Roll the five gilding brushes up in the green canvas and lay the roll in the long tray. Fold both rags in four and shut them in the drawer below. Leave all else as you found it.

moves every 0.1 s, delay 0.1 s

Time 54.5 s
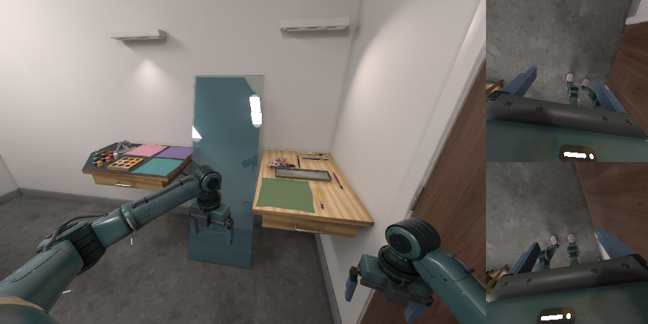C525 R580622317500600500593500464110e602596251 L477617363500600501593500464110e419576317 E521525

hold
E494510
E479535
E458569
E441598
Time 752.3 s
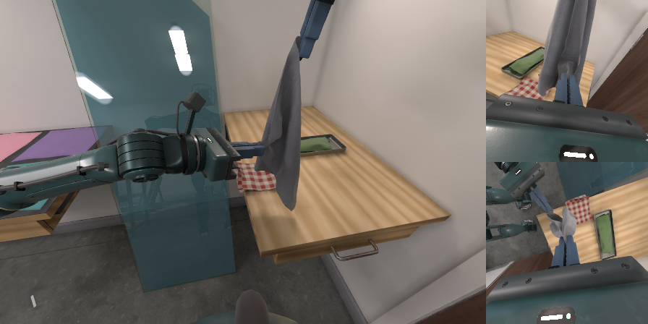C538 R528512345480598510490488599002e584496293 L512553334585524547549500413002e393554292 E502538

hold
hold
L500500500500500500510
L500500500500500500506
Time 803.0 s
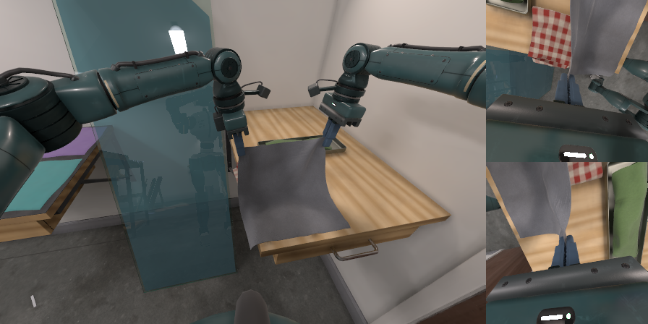C538 R561573368486599497481500598002e594517299 L501572357517598503519500402002e430526311 E502538

R499500506 L499500506
hold
hold
hold
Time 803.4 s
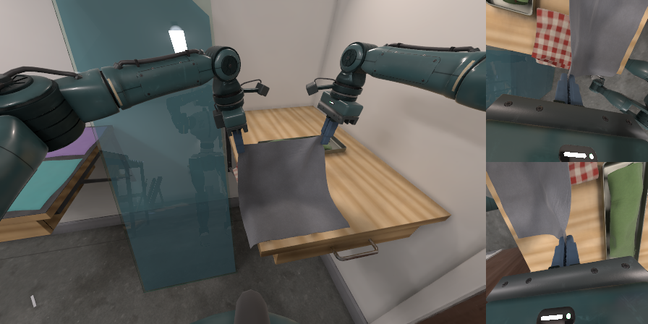C538 R561573370487599497481500598002e591518301 L500572359517598503519500402002e432525312 E502538

R500499500
R500499500499500500500
hold
hold
hold
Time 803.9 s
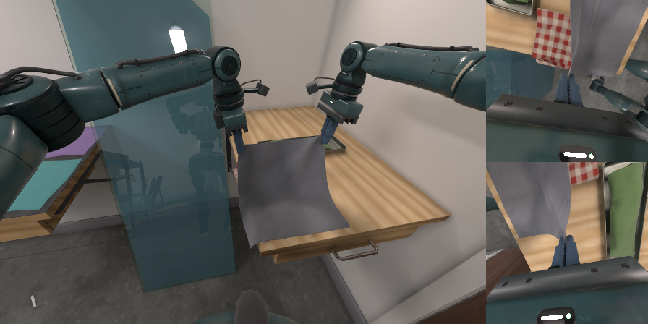C538 R561572370487599497481501598002e591518301 L500572359517598503519500402002e432525312 E502538

hold
R500502497501500500500 L500501497
R501503493 L501503494501500500500
R502505489502500501500 L502505490502500500500
R502506486503500501500 L502507487503500500500
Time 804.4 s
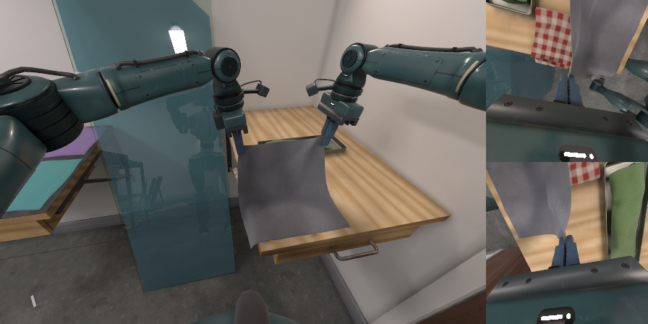C538 R561573368487599498481500598002e595517299 L500573357517598504519501402002e430526311 E502538

R502507484503500501500e520495486 L501507485503500500500
R503507484503500501500 L501507485503500500500
R503507485503500501500 L502506486503500500500
R503506486504501501500 L502506486504500500500
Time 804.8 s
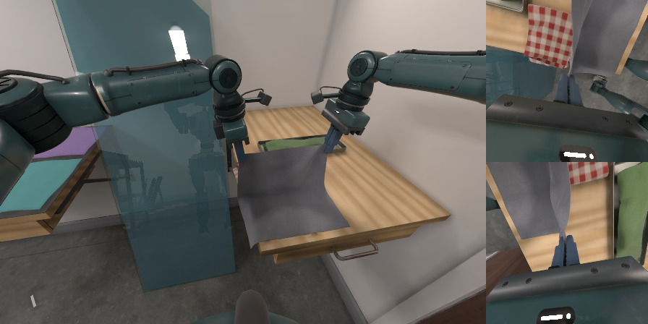C538 R562576362485599503481495598002e604516293 L501575351517598509519506402002e426526310 E502538

R503506486506501501500 L503506485506500501500
R503506485508500501500 L502506485509500501500e493493497
R503505486509500502500 L503505486510500501500
R503505486510500502500 L503505486510500501500
